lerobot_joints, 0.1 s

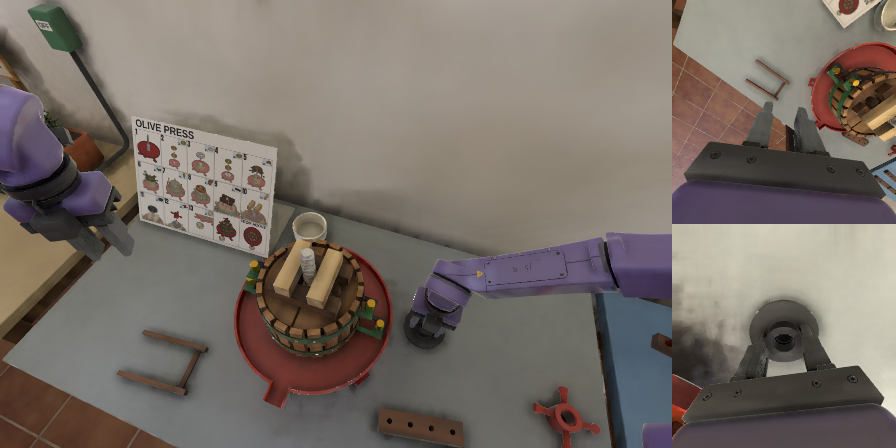R joints 96 43 42 111 61 56 80, 401 -207 23, 0 0 -100, -39 -92 0, 46. L joints 79 81 121 124 48 138 1, 390 331 363, 0 0 -100, 17 -98 0, 32. Torso joints 795. Base. Head 0 52. Camera 125 0 754, 62 0 -79, 0 -100 0
{"right_j1.pos": 95.8, "right_j2.pos": 42.9, "right_j3.pos": 42.2, "right_j4.pos": 110.9, "right_j5.pos": 61.3, "right_j6.pos": 55.6, "right_j7.pos": 79.7, "right_grip.pos": 49, "left_j1.pos": 79.4, "left_j2.pos": 81.3, "left_j3.pos": 121.1, "left_j4.pos": 123.9, "left_j5.pos": 47.8, "left_j6.pos": 137.9, "left_j7.pos": 1.4, "left_grip.pos": 34, "t1.pos": 795.4, "forward.pos": 0.0, "left.pos": 0.0, "turn_left.pos": 0.0, "pan.pos": 0.1, "tilt.pos": 51.9}

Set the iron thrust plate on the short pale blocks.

{"right_j1.pos": 99.0, "right_j2.pos": 44.5, "right_j3.pos": 42.0, "right_j4.pos": 113.6, "right_j5.pos": 62.1, "right_j6.pos": 57.6, "right_j7.pos": 78.6, "right_grip.pos": 38, "left_j1.pos": 79.4, "left_j2.pos": 81.5, "left_j3.pos": 121.1, "left_j4.pos": 124.1, "left_j5.pos": 48.0, "left_j6.pos": 137.8, "left_j7.pos": 1.5, "left_grip.pos": 34, "t1.pos": 795.4, "forward.pos": 0.1, "left.pos": 0.0, "turn_left.pos": 0.0, "pan.pos": 0.1, "tilt.pos": 51.8}
